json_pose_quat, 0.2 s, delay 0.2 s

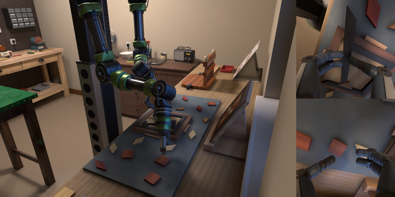R 539 -392 56, 0 1 -100, -37 93 1, 44, tips 0 -31 129, 12 30 131, -12 30 130. L 346 -85 65, 0 1 -100, 93 38 0, 10, tips 0 14 129, 12 -12 131, -12 -13 131. Base. Camera 841 -1023 581, -46 80 -39, 87 48 -5
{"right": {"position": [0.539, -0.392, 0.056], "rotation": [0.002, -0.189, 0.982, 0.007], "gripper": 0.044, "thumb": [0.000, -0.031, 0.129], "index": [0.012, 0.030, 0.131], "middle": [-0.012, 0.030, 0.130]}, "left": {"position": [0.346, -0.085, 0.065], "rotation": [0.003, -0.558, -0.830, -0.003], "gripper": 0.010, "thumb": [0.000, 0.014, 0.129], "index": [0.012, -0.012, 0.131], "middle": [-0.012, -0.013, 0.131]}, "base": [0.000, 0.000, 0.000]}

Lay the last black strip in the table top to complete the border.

{"right": {"position": [0.553, -0.493, 0.048], "rotation": [0.002, 0.061, 0.998, 0.002], "index": [0.012, 0.030, 0.130], "middle": [-0.012, 0.031, 0.130]}, "left": {"position": [0.329, -0.150, 0.053], "rotation": [0.001, -0.690, -0.723, 0.001], "gripper": 0.000, "thumb": [0.000, 0.010, 0.127], "index": [0.012, -0.009, 0.130], "middle": [-0.012, -0.010, 0.129]}}
